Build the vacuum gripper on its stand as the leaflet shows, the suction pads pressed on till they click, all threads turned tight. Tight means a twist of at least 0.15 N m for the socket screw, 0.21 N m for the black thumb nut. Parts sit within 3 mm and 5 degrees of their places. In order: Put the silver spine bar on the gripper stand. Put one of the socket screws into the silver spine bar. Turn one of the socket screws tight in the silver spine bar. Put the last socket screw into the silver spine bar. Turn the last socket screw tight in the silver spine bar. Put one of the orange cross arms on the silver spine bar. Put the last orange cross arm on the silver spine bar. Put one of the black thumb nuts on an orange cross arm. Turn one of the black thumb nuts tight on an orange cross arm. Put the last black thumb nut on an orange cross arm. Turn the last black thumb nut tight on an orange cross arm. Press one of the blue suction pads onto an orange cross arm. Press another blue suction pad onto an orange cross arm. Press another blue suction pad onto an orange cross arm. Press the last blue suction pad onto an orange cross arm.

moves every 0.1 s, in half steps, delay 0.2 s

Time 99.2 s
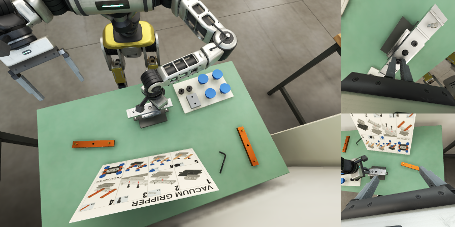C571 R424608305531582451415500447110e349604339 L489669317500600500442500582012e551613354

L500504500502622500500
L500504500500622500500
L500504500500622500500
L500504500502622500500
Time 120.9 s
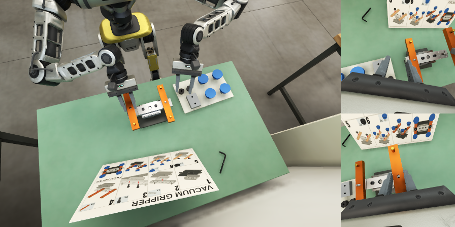C571 R464655308518580443405500470029e386634335 L519648325494582444400500510043e570614408

hold
hold
hold
R500502500498502500500
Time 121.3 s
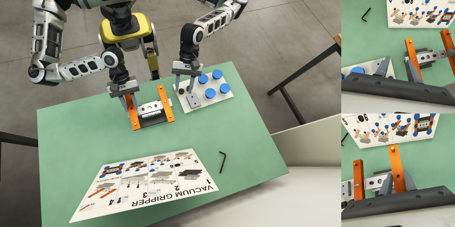C571 R465658308518581444405500470029e386633335 L519648325494582444400500510043e570614408

R500508500496502500500e498492498
R500510502e496490498
R500508500e496490498
R498510500e496496500
R498510500e498502502
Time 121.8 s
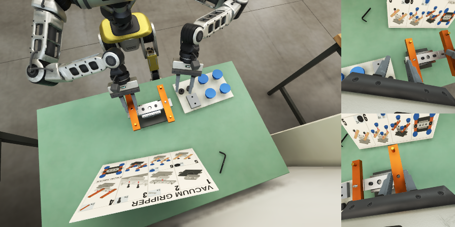C571 R465659308517580442404500471029e385632334 L519648324494582444400500510043e570614408

R500510500e500504502
R500512500e500504502
R500510500e500504502
R500510500e500504502
